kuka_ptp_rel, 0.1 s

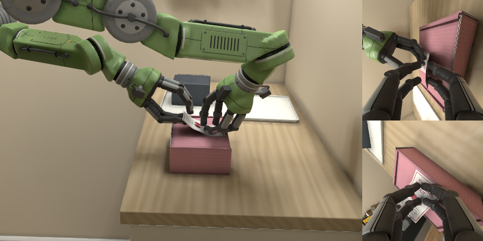R joints 4 26 39 17 75 -126 119, 553 -105 82, -27 52 -81, 13 -81 -57, 0, tips 18 -11 146, 18 4 144, -18 7 145, -18 -11 146. L joints -43 -43 65 66 -22 -41 50, 493 -77 112, 80 -31 -52, -48 18 -86, 11, tips 19 16 149, 18 -11 147, -18 -10 147, -18 17 148. Torso joints 787. Base. Camera 119 -1111 481, 31 89 -34, 95 -32 3

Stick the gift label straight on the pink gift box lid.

R: GRIP(22.8)
R: SET_index({index_x 0.0, index_y 1.1, index_z 0.0})
R: SET_middle({middle_x 0.0, middle_y 1.7, middle_z 0.2})
L: PTP_REL {A1 -0.81, A2 -2.66, A3 1.90, A4 1.81, A5 2.05, A6 -2.95, A7 -0.09}
L: GRIP(11.6)
L: SET_thumb({thumb_x -0.1, thumb_y -2.0, thumb_z -1.4})
L: SET_middle({middle_x 0.0, middle_y 1.4, middle_z 0.0})
